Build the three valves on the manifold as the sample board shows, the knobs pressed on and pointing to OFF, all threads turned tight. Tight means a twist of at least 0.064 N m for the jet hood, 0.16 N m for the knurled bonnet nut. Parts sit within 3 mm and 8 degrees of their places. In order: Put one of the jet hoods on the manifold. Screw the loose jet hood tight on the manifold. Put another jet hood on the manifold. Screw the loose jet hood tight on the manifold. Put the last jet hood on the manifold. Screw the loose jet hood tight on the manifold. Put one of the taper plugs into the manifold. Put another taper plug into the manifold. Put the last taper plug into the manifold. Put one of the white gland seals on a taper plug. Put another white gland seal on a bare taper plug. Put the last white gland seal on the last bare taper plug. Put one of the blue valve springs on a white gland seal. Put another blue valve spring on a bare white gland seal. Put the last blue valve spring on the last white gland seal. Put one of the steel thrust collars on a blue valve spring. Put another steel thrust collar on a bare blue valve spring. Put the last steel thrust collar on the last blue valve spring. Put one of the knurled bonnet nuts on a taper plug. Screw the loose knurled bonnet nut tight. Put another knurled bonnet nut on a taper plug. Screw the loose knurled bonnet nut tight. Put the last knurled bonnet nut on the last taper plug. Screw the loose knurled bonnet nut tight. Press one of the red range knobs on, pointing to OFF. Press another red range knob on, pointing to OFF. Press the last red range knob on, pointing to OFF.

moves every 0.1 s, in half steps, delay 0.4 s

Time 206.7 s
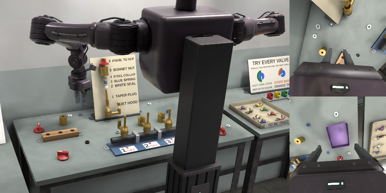C523 R591682712500600500594500534110e647588671 L438694668505600506577500436036e419592598

L464538556503462500500
L472534546503462500500
L479528533504462502500
L487522518503466500500
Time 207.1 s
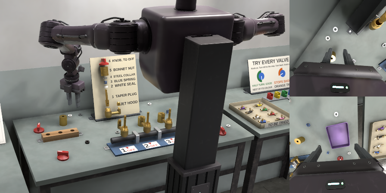C523 R591682712500600500594500534110e647588671 L429702680505600509590499457036e423596607

L494510505503478500500
hold
L500498497
hold
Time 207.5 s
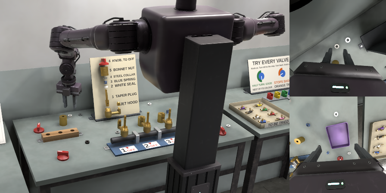C523 R591682712500600500594500534110e647588671 L424710690502599511599500484036e431603616

L500502497
L502516496
L502532496
L500538497
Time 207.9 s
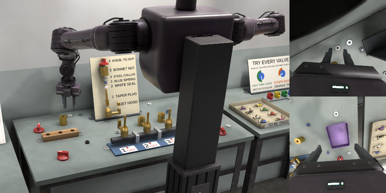C523 R591682712500600500594500534110e647588671 L423710690501599512600500491036e432605617

L499538496
L500530497
L500518497
L500506497
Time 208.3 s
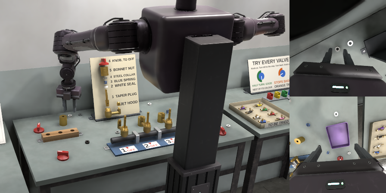C523 R591682712500600500594500534110e647588671 L423715690501599512600500491036e434607618

hold
hold
L499498496500500500479
hold
